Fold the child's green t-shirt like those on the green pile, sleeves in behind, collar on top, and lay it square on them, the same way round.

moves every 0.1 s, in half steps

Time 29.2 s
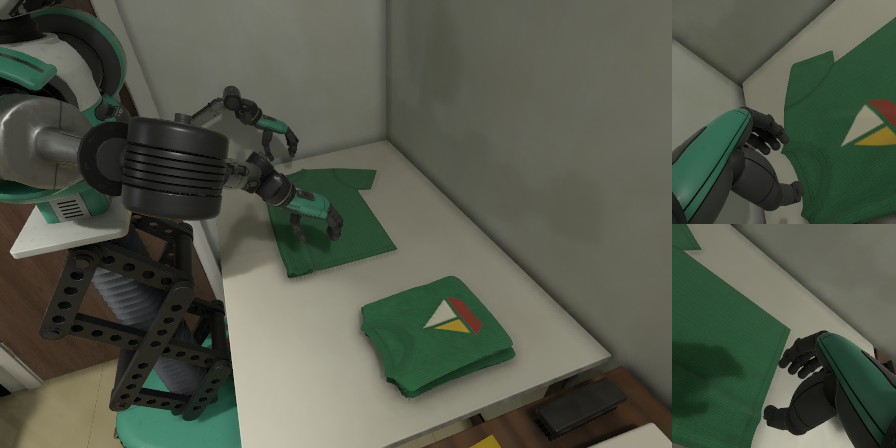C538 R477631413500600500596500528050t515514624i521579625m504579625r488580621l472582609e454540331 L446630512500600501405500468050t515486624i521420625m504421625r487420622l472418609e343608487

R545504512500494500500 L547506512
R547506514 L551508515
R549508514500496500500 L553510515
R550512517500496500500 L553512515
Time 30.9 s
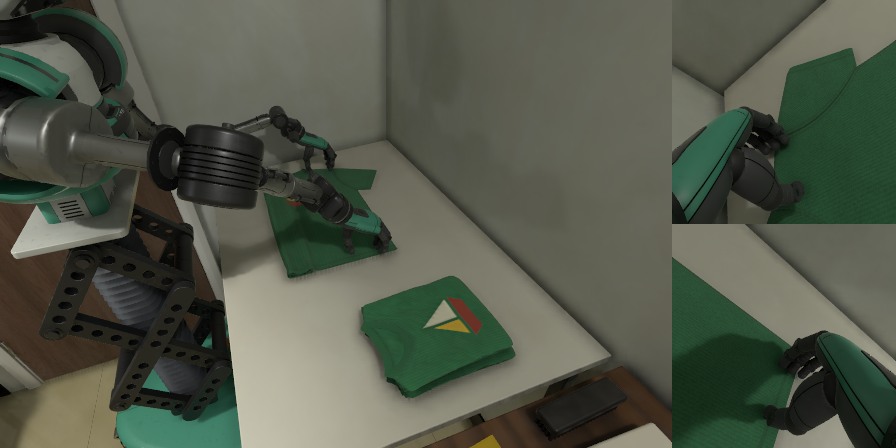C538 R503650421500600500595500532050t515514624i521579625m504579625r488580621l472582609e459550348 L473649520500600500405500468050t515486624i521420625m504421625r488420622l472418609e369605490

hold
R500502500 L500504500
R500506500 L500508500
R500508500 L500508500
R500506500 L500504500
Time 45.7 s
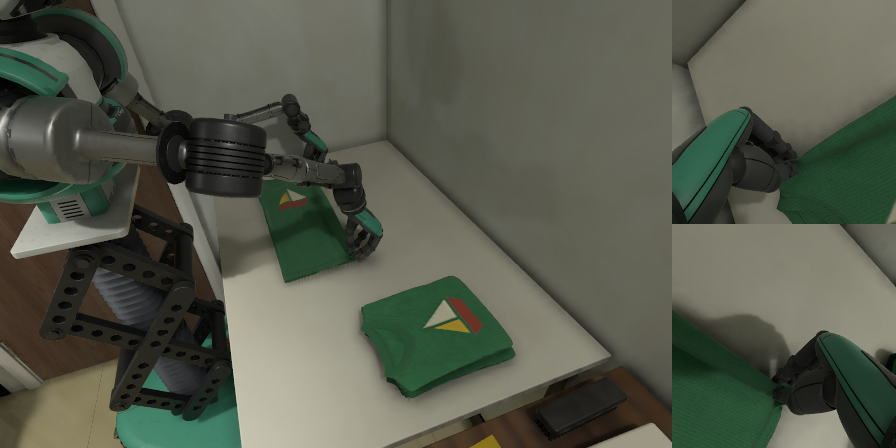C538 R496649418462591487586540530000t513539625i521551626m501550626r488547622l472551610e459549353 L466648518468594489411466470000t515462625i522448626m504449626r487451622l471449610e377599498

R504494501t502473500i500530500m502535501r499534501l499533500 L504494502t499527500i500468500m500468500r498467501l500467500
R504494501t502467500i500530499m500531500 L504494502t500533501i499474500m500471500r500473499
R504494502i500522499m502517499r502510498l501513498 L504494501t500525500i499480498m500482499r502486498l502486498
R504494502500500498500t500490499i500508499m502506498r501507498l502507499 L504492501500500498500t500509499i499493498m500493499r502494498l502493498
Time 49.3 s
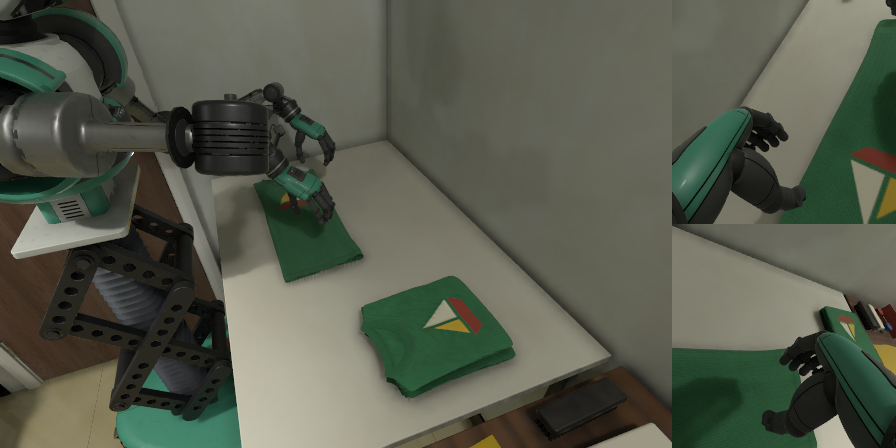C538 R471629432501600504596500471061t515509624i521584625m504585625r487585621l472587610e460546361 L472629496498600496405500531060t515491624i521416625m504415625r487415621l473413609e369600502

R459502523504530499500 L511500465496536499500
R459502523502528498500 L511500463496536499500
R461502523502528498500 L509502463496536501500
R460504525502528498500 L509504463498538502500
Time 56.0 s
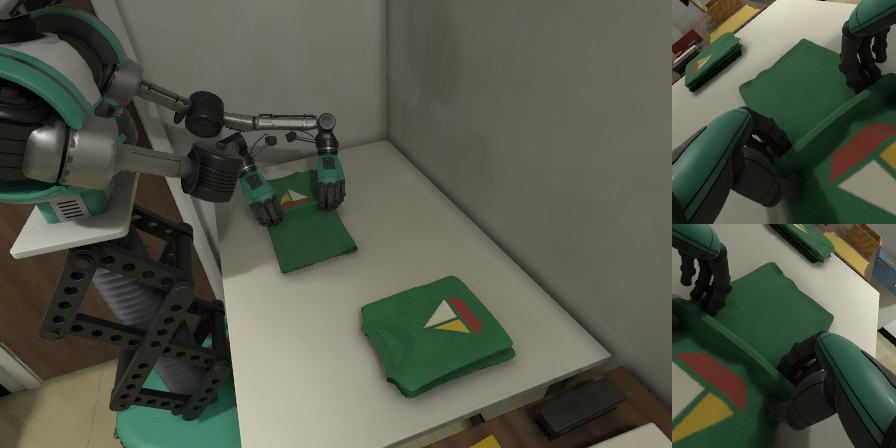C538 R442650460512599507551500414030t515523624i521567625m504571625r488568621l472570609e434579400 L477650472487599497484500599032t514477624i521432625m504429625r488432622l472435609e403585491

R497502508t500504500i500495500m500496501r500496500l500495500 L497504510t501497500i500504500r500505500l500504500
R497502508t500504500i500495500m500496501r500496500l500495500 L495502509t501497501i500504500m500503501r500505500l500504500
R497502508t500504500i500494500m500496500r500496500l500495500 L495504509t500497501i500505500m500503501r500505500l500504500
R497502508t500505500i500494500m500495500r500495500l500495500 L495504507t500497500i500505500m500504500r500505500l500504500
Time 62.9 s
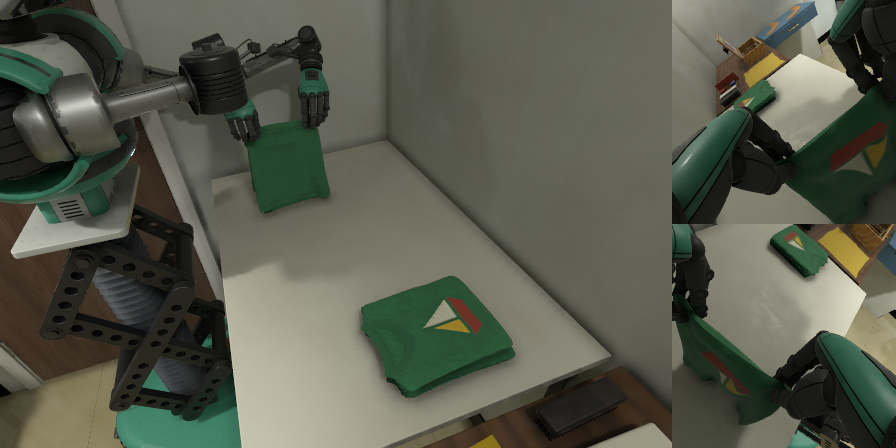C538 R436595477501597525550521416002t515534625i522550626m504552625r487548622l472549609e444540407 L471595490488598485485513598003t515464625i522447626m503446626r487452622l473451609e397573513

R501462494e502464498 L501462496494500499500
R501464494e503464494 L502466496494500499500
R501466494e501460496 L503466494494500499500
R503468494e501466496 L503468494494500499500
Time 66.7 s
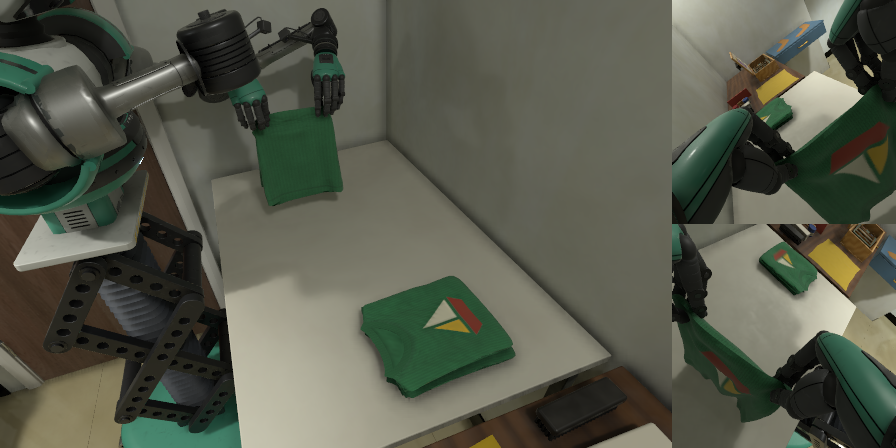C538 R447583464502597525548521415002t515534625i522550626m504552625r487548622l472549609e453527393 L482583476489597478487521597003t515464625i522447627m503446626r487452622l473451609e409567505

B504492498
B503493498
B503494498
B502495499
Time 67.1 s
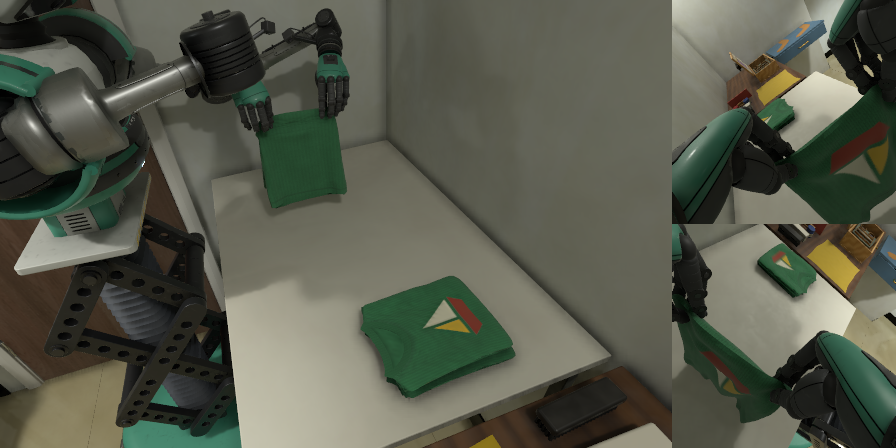C538 R450583461502597525547521414002t515534625i522550626m504552625r487548622l472549609e456527391 L484583472489597478488521597003t515464625i522447627m503446626r487452622l473451609e412567502

B502496499
hold
hold
hold
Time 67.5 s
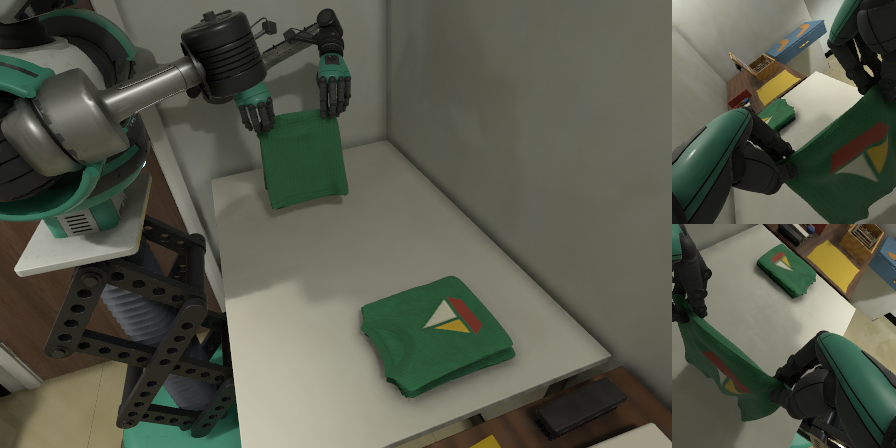C538 R450583460502597525547521414002t515535625i522550626m504552625r487548622l472549609e456527390 L485583471489597478488521597003t515464625i522447627m503446626r487452622l473451609e413567502

hold
hold
hold
hold
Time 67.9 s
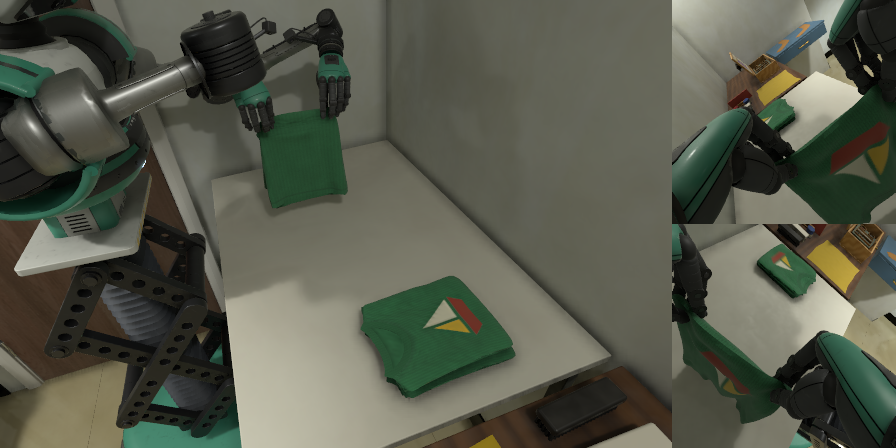C538 R450583460502597525547521414002t515535625i522550626m504552625r487548622l472549609e456527390 L485583472489597478488521597003t515464625i522447627m503446626r487452622l473451609e413567502

hold
hold
hold
hold
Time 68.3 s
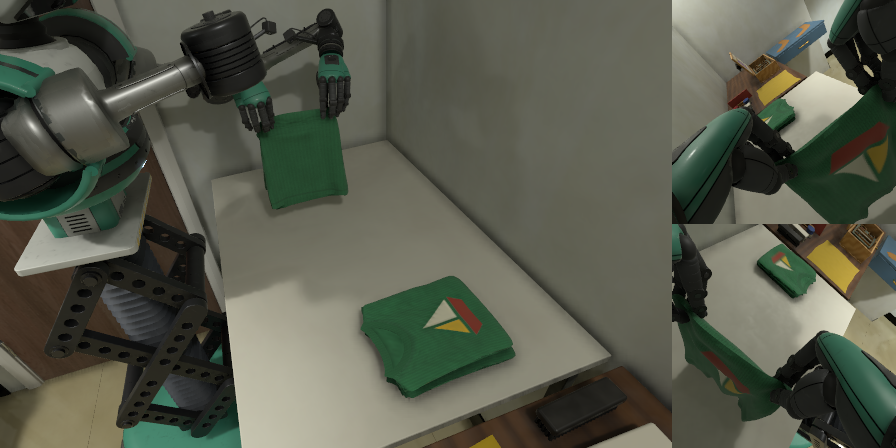C538 R450583460502597525547521414002t515535625i522550626m504552625r487548622l472549609e456527390 L485583472489597478488521597003t515464625i522447627m503446626r487452622l473451609e413567502

hold
hold
hold
hold
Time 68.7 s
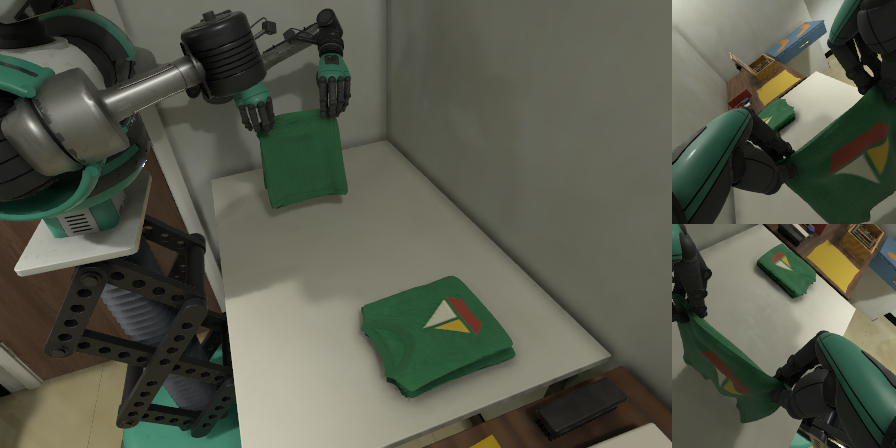C538 R450583460502597525547521414002t515535625i522550626m504552625r487548622l472549609e456527390 L485583472489597478488521597003t515464625i522447627m503446626r487452622l473451609e413567502

hold
hold
hold
hold
B500497500
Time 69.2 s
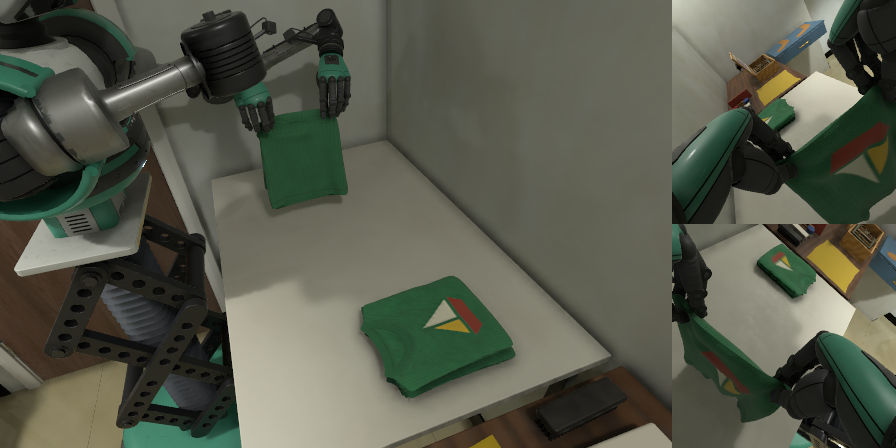C538 R450583460502597525547521414002t515534625i522550626m504552625r487548622l472549609e456527390 L485583472489597478488521597003t515464625i522447627m503446626r487452622l473451609e413567502

B500487498
B500474497
B499462495
B499452494
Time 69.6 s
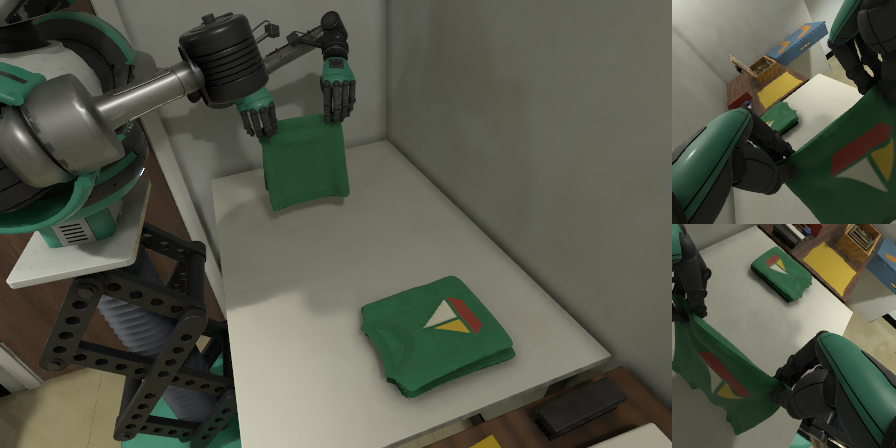C538 R454583450502597524546520414002t515535625i522550626m504552625r487548622l472549609e459527381 L489583461489597477489521597003t515464625i522447627m503446626r487452622l473451609e416567493

B499444493
B499439493
B499438492
B499440492
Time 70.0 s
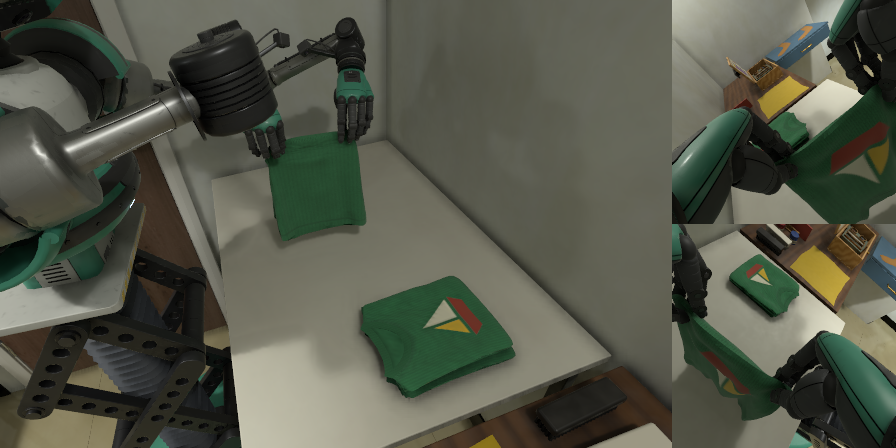C538 R461583423503597525545521413002t515535625i522550626m504552625r487548622l472549609e465527356 L497583433488597478491521597003t515464625i522447627m503446626r487452622l473451609e424567469

B500445493
B499453494
B499463495
B499474497
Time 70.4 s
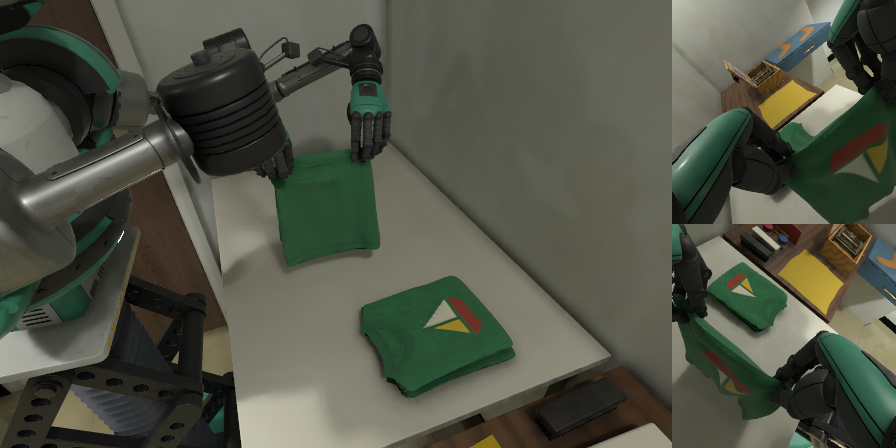C538 R467583403503597525543521412002t515535625i522550626m504552625r487548622l472549609e469527335 L502583413488597479493520598003t515464625i522447627m503446626r487452622l473451609e431567449

B500487499
hold
hold
hold
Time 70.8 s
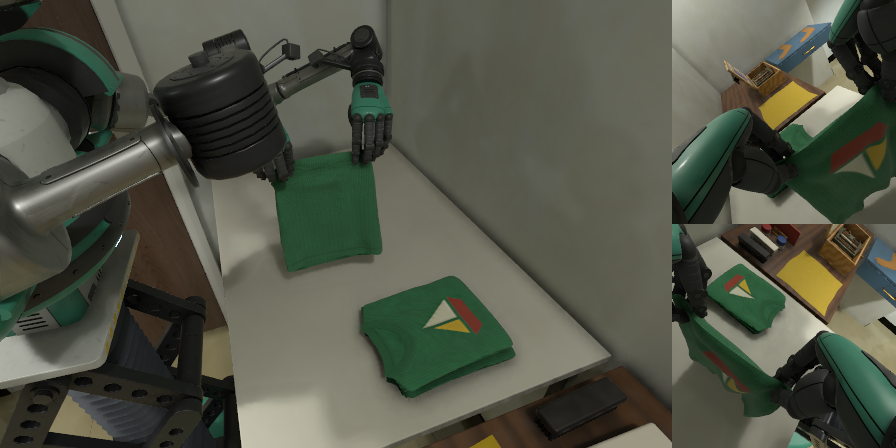C538 R467583403503597524543521412002t515535625i522550626m504552625r487548622l472549609e470527332 L502583413488597478493521598003t515464625i522447627m503446626r487452622l473451609e432567446

hold
hold
hold
hold
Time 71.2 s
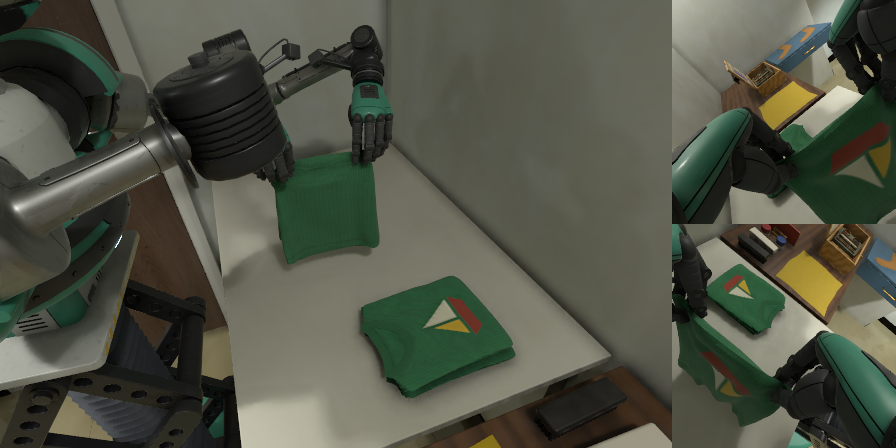C538 R467583402503597525543521412002t515535625i522550626m504552625r487548622l472549609e470527332 L503583412488597479493521598003t515464625i522447627m503446626r487452622l473451609e432567446

hold
hold
hold
hold
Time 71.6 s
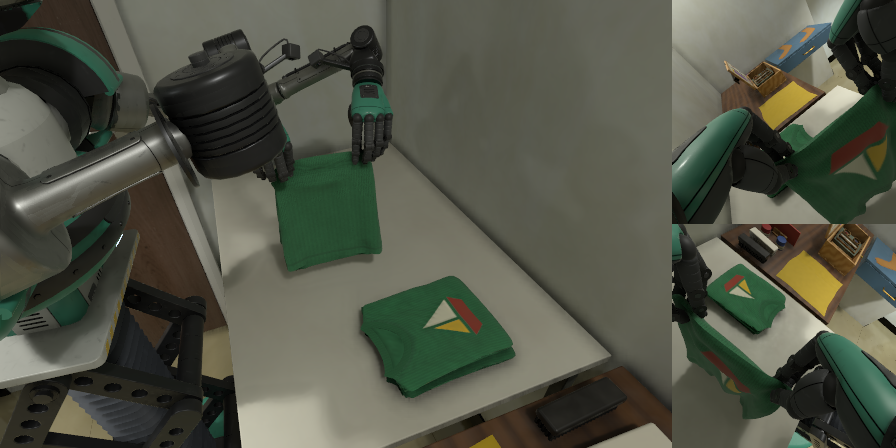C538 R467583403503597524543521412002t515535625i522550626m504552625r487548622l472549609e470527332 L502583412488597478493521598003t515464625i522447627m503446626r487452622l473451609e432567446

hold
hold
hold
hold
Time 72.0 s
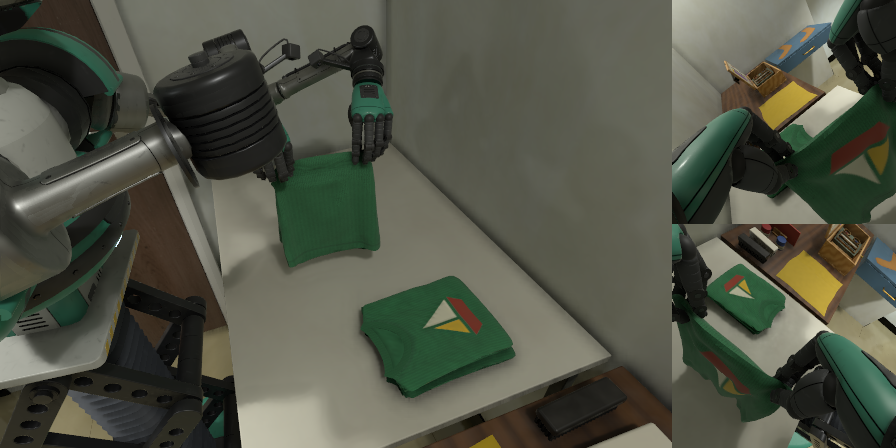C538 R467583402503597525543521412002t515535625i522550626m504552625r487548622l472549609e470527332 L502583412488597478493521598003t515464625i522447627m503446626r487452622l473451609e432567446

hold
hold
hold
hold
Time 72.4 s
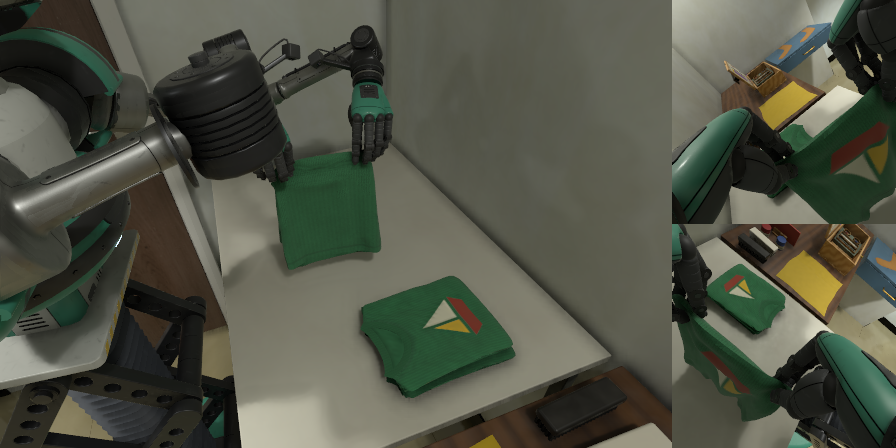C538 R467583402503597525543521412002t515535625i522550626m504552625r487548622l472549609e470527332 L502583412488597478493521598003t515464625i522447627m503446626r487452622l473451609e432567446

hold
hold
hold
hold
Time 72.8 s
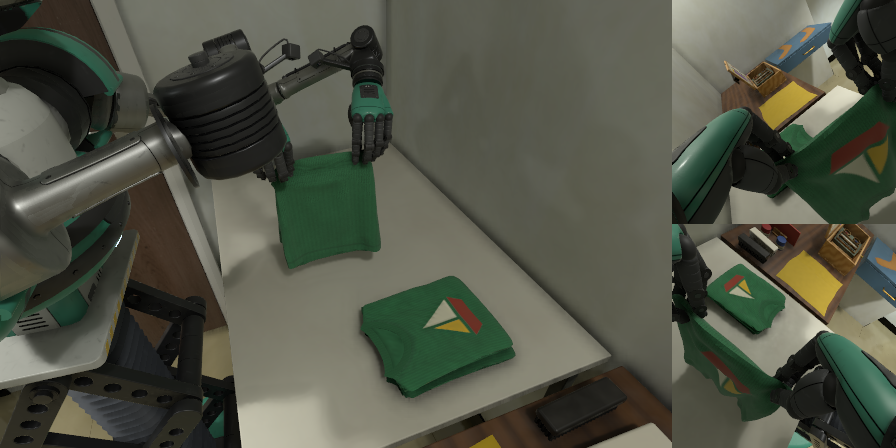C538 R467583402503597525543521412002t515535625i522550626m504552625r487548622l472549609e470527332 L502583412488597478493521598003t515464625i522447627m503446626r487452622l473451609e432567446

hold
hold
hold
hold
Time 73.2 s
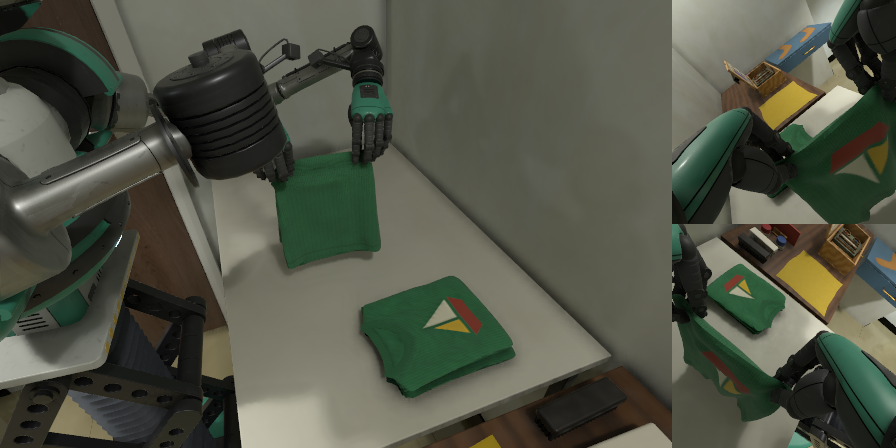C538 R467583402503597525543521412002t515535625i522550626m504552625r487548622l472549609e470527332 L502583412488597478493521598003t515464625i522447627m503446626r487452622l473451609e432567446

hold
hold
hold
hold
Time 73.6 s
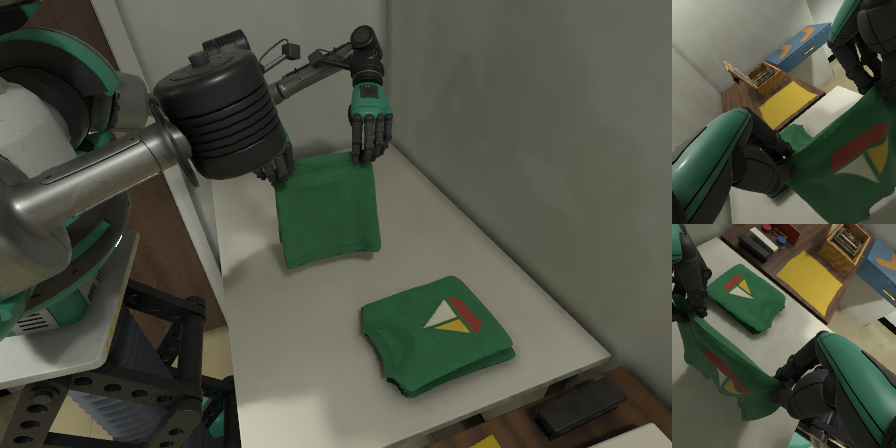C538 R467583402503597525543521412001t515535625i522550626m504552625r487548622l472549609e470527332 L502583412488597478493521598003t515464625i522447627m503446626r487452622l473451609e432567446

hold
hold
hold
hold
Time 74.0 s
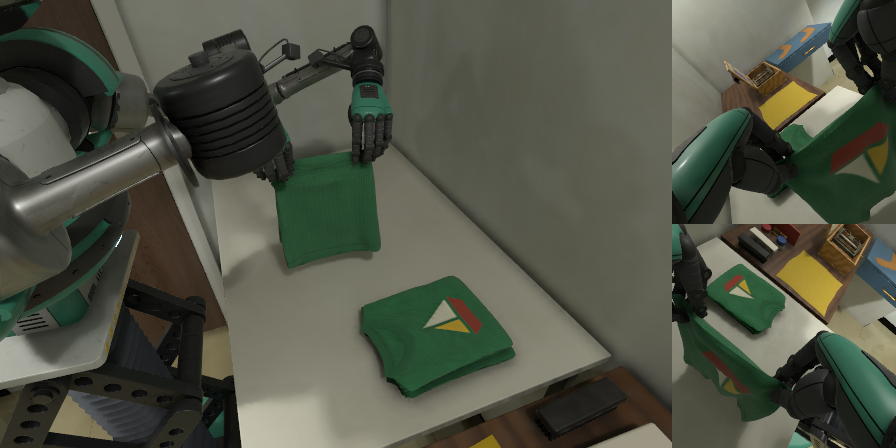C538 R467583402503597525543521412001t515535625i522550626m504552625r487548622l472549609e470527332 L502583412488597478493521598003t515464625i522447627m503446626r487452622l473451609e432567446

hold
hold
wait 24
R502498492500494500500 L498498500500494500500
R505496484500488500500 L498496500500488500500
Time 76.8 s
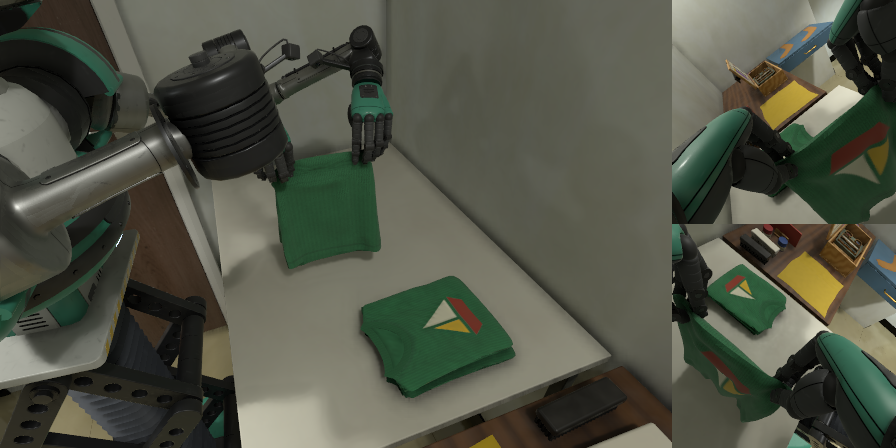C538 R467583402502597525545521413001t515535625i522550626m504552625r487548622l472549609e470527331 L502583412488597478490521597003t515464625i522447627m503446626r487452622l473451609e431568446

R507496480500484500500 L498494500500484500500
R507496478500484500500 L498494498500484500500
R509496476498482498500 L498494496500482500500
R509496474498480498500 L496494496502480500500
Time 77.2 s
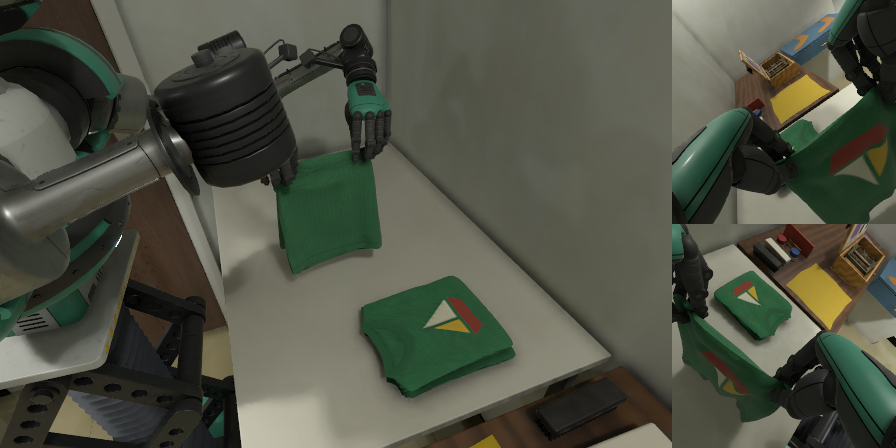C538 R469582398500597524554520418001t515535625i522550626m504552625r487548622l472549609e473525326 L502582412491597477480521596003t515464625i522447627m503446626r487452622l473451609e428570448

R509496474500478500500 L496494498502480500500
R511494473500478500500 L496494496500478500500
R512494471498478500500e512480459 L494494494500478502500
R512494469498476498500e508468458 L494494492502476502500
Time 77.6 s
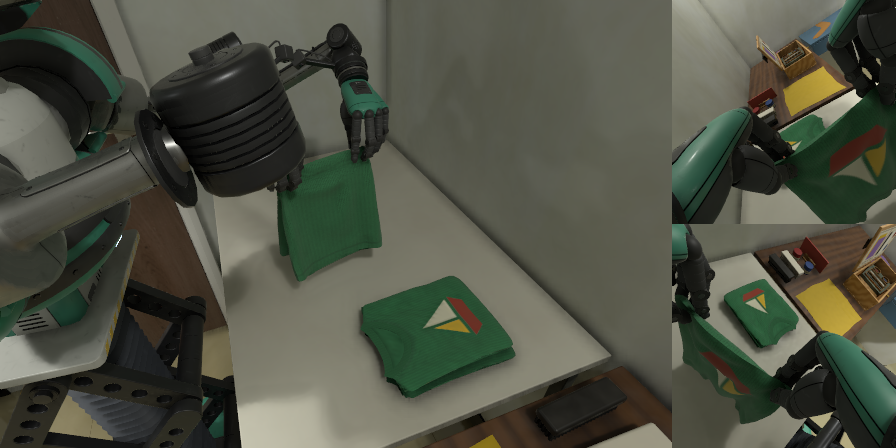C538 R471582392497597523566520428001t515535625i522551626m504552625r487548622l472549609e476523318 L502581411494597477466520592003t515464625i522447627m503446626r487452622l473451609e423572451

R512496467498474498500e508470454 L494492494502476500500
R512496467498474498500e510484452 L492494492500474500500
R514496467500474498500e511490450 L492494492500474500500
R516496465500474498500 L493498490502472502500
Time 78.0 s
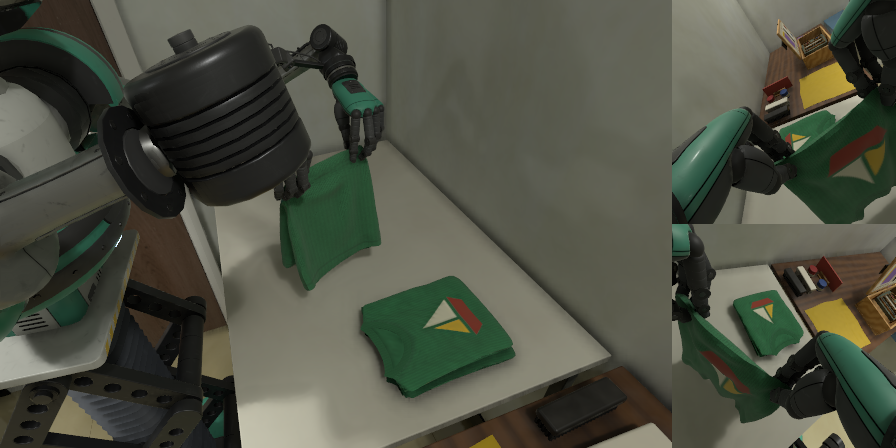C538 R474581385494597522580518443001t516535625i522551626m504552625r487547622l472549609e478519309 L500580409498597477448519583003t514464625i522447627m503446626r487452622l473451609e418574453

R516496463498474498500 L495496490502472502500
R516498463498472498500 L493496488502472502500
R516498461498472498500 L493498488502472502500
R518498461500472498500 L491498486502472502500
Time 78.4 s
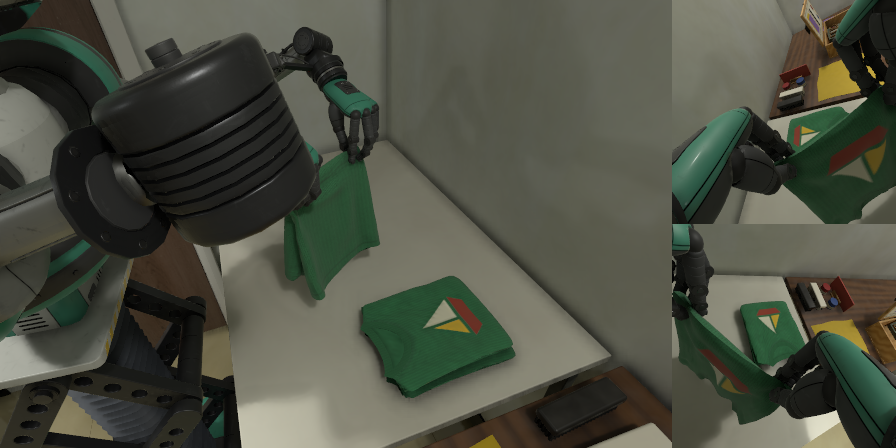C538 R477580377491598519590516459001t516535625i522551626m504552625r487547622l472549609e479518298 L499580407501598478432517571003t514464625i522447627m503445626r487452622l473451609e413575456

R522498461500472498500 L491500482502472502500
R524498461498470496500 L489498479502470502500
R524498463498470496500 L489500477502470504500
R524498463500470496500 L487498475502470504500
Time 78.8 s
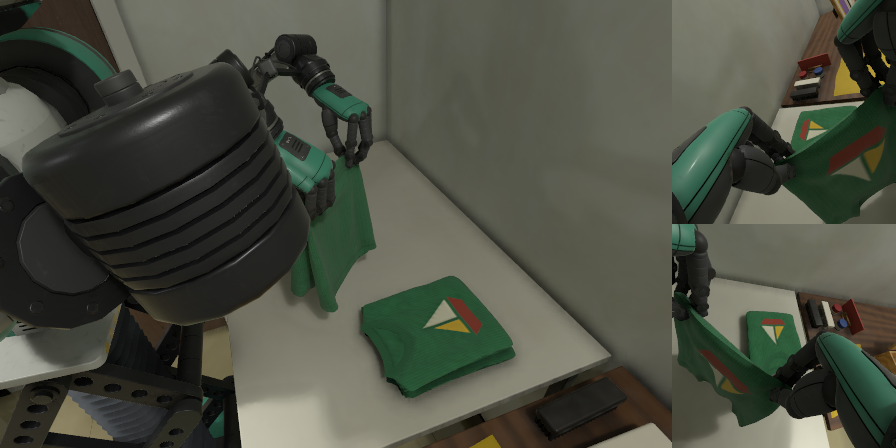C538 R482580369489598517597514478001t516535625i522551626m504552625r487547622l472549609e479518285 L497580403504598480418515556003t513464625i522447626m503445626r487452622l473451609e409575457

R526498461500472496500e494518430 L487498473502470504500
R526498459500472496500 L488498469502470504500
R526500461500474496500 L488500467502472504500
R524500461502474496500 L488502467500472506500
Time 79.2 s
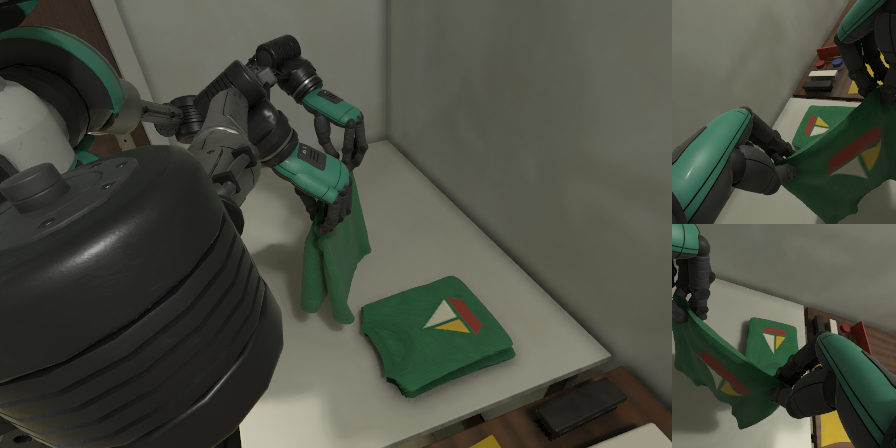C538 R487580361489598515599512498001t517535625i522551626m504552625r487547622l472549609e477521271 L495580397505598482408512538003t512464625i522447626m503445626r487452622l473451609e408576457

R522498461502476496500 L488500469500472506500
R520498461502476498500 L488498469500474506500
R518500461502478498500 L486498467502474506500
R516500461502478498500 L488498465502474506500
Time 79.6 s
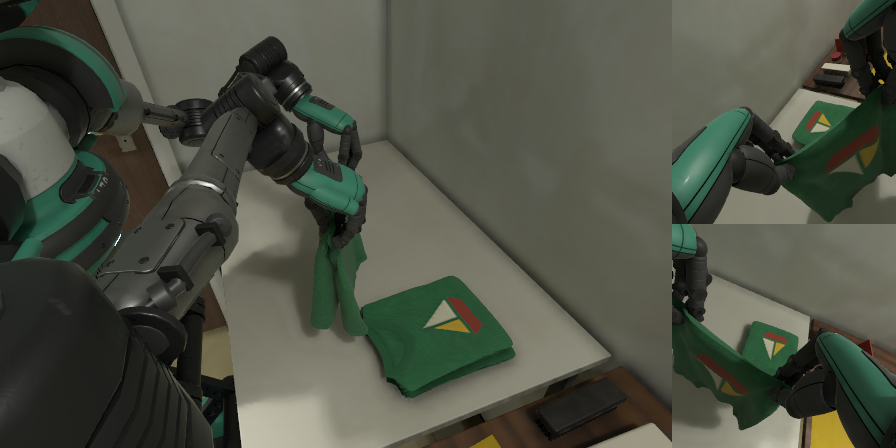C538 R491580353488598514598510514001t517535625i522551626m504551625r487547622l472549609e472524258 L492580390505598483402508520003t512464625i522447626m503445626r487452622l473451609e411577455

R516500461500478498500 L488500463502474506500
R516500461500480498500 L488502461500476508500
R516500463502482500500 L488500461500476508500
R514500465502482500500 L488500459500478508500
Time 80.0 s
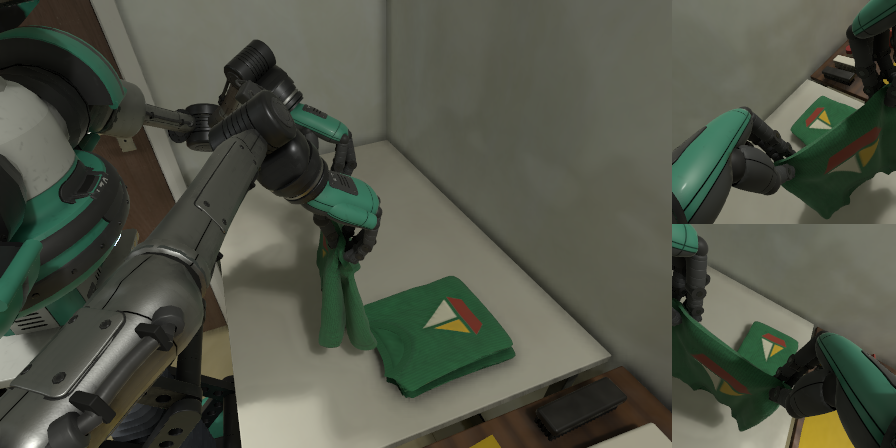C538 R494581346486598513596510528001t517535625i522552626m504551625r487547622l472549609e466527248 L489580382503599483400503502003t511464624i522447626m503445626r487452622l473451609e418578450

R514500465502484500500 L488502459500480506500
R512500465502486498500 L490502459500482506500
R512502465502490498500 L490502461500484504500
R512502465500490498500 L490502461500488502500t509460480
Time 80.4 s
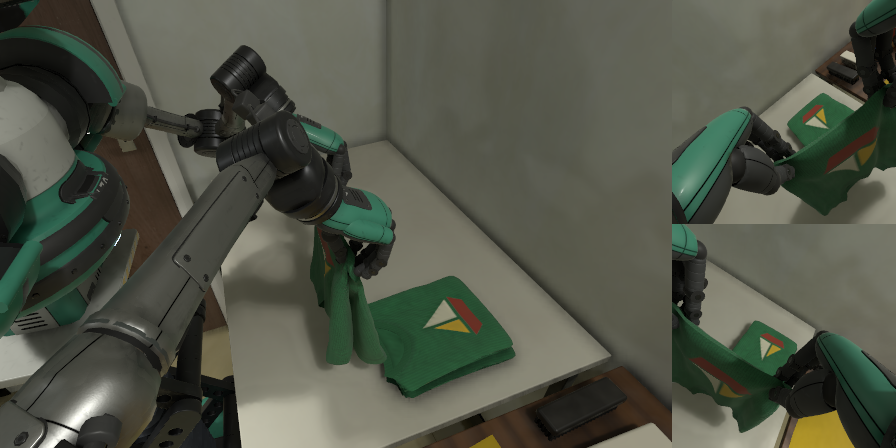C538 R497581338486598513593508537001t517536625i522552626m504551625r487547622l472549609e459530240 L487580374502599483401500490003t511464624i522447626m503445626r487451622l473451609e424579443

R510504466500492500500 L492504462500490502500
R506504466500494500500 L494506462500492502500
R502506466500496498500 L494506464500494500500
R500506466500496498500 L494506466500494500500
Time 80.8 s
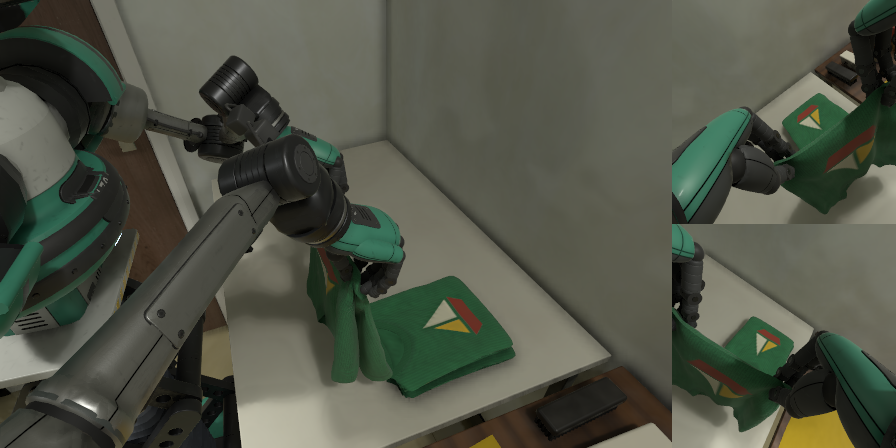C538 R498582331486598513591508541001t517536625i522552626m504551625r487547622l472549609e453532235 L486581367503598483401500485003t511464625i522447626m503445626r487451622l473451609e429580437

R500506468500496498500 L494506468
R499506472 L496506470500496500500
R499504482 L499504482
hold
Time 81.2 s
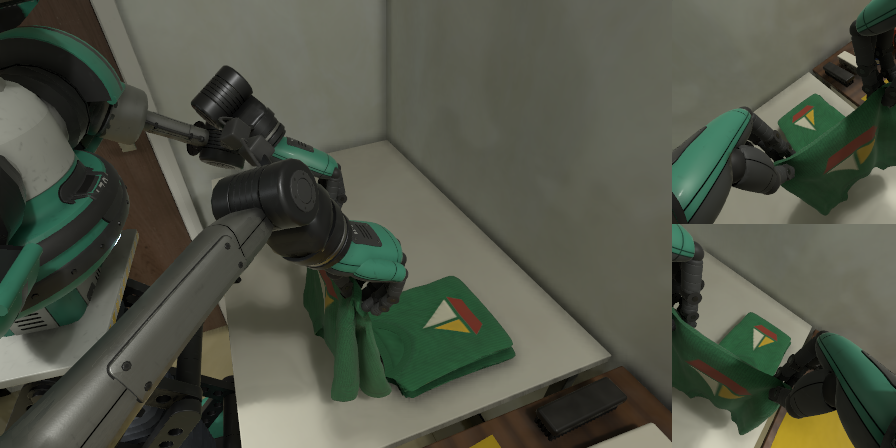C538 R498583327487598513590507542001t517536625i522552626m504551625r487547622l472549609e448534231 L486583362503599483402500482003t511464625i522447626m503445626r487451622l473451609e431581432

hold
hold
hold
hold
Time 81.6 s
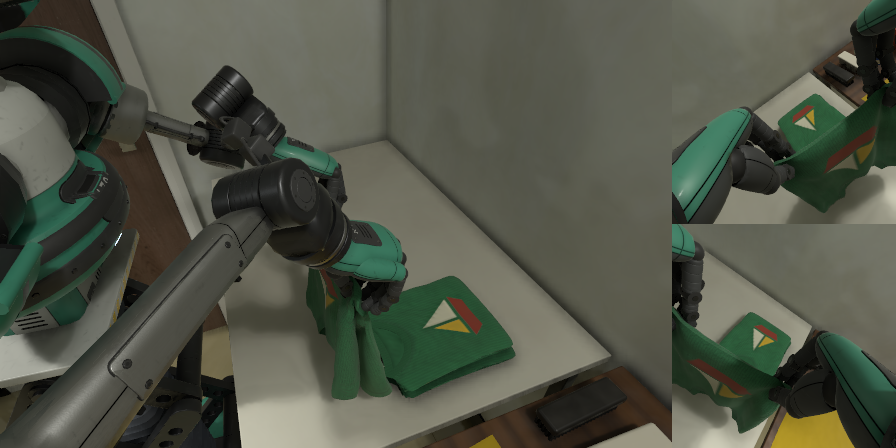C538 R498583327486598512591507542001t517536625i522552626m504551625r487547622l472549609e448534231 L486583362503598483402500483003t511464625i522447626m503445626r487451622l473451609e431581432

hold
hold
hold
hold
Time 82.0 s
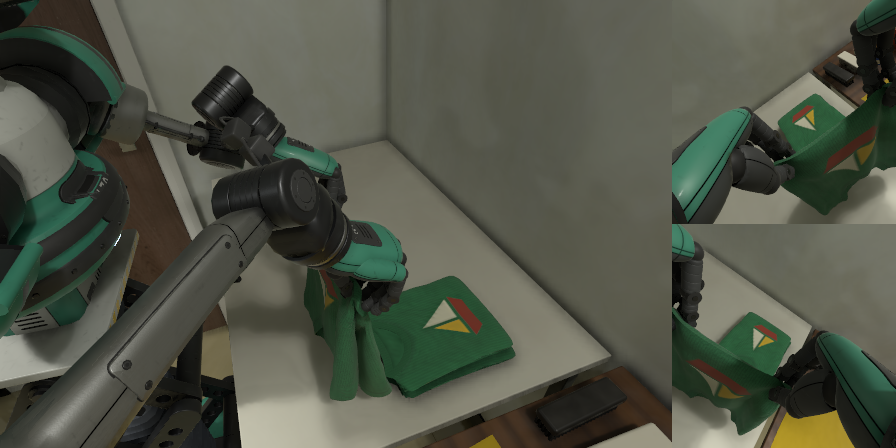C538 R498583327486598513591507542001t517536625i522552626m504551625r487547622l472549609e448534231 L486583362503598483402500483003t511464625i522447626m503445626r487451622l473451609e431581432

hold
hold
hold
hold
